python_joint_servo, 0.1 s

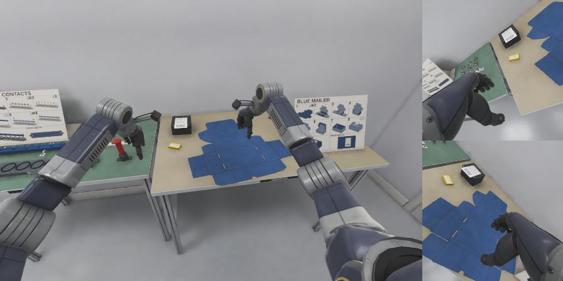R joints 30 74 -42 47 43 -78 -1, 695 -327 1076, -9 -1 -100, 100 3 -9, 70, tips 15 5 124, 21 89 126, 4 90 125, -12 90 122, -28 92 108. L joints 14 76 -58 57 41 -81 35, 681 110 1077, -9 0 -100, -100 -3 9, 70, tips 15 -5 124, 21 -89 125, 4 -89 125, -12 -90 122, -28 -92 108. Torso joints 657. Base. Camera 118 -21 1530, 75 -20 -63, -26 -97 0
right.servo_j([0.524, 1.289, -0.725, 0.823, 0.749, -1.356, -0.014])
right.gripper.move(0.070)
right.move_thumb(0.015, 0.005, 0.124)
right.move_index(0.021, 0.089, 0.126)
right.move_middle(0.004, 0.090, 0.125)
right.move_ring(-0.012, 0.090, 0.122)
right.move_little(-0.028, 0.092, 0.108)
left.servo_j([0.237, 1.330, -1.010, 0.988, 0.713, -1.416, 0.605])
left.gripper.move(0.070)
left.move_thumb(0.015, -0.005, 0.124)
left.move_index(0.021, -0.089, 0.125)
left.move_middle(0.004, -0.089, 0.125)
left.move_ring(-0.012, -0.090, 0.122)
left.move_little(-0.028, -0.092, 0.108)
torso.move(0.657)
base.move(0.000, 0.000, 0.000)

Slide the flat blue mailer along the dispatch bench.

right.servo_j([0.525, 1.288, -0.725, 0.825, 0.749, -1.357, -0.013])
right.move_thumb(0.015, 0.004, 0.124)
right.move_middle(0.004, 0.089, 0.125)
right.move_ring(-0.013, 0.090, 0.122)
right.move_little(-0.027, 0.091, 0.109)
left.servo_j([0.238, 1.330, -1.010, 0.989, 0.713, -1.417, 0.605])
left.move_thumb(0.015, -0.004, 0.124)
left.move_ring(-0.013, -0.091, 0.122)
left.move_little(-0.027, -0.091, 0.109)
base.move(0.022, -0.050, 0.000)
